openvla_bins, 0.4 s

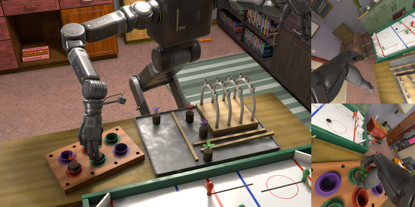R -211 171 1322, 2 82 58, -12 58 -81, 45, tips 15 17 125, 24 77 126, 6 78 125, -10 41 63, -21 39 58. L 485 -254 1296, 2 81 58, -50 -50 71, 96, tips 15 12 123, 21 -106 124, 4 -106 125, -13 -107 122, -28 -104 102. Base. Camera 979, -2 -82 -58

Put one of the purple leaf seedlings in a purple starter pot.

153 77 105 128 116 119 126 128 126 128 128 130 128 128 130 128 128 128 129 128 128 128 128 128 128 128 128 128 255 128 128 128 128 128 128 128 128 128 128 128 128 128 128 128 128 128 128
